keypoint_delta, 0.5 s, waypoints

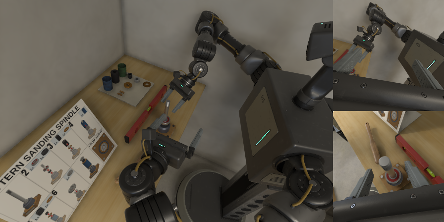R 84 624 576, -53 72 -45, -64 0 77, 68. L 90 428 317, 50 7 86, 86 -14 -49, 110. Camera 829, 9 75 65, 99 -11 0

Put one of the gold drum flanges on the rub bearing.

R457433545473504517500505536 L500501500501499501501500501
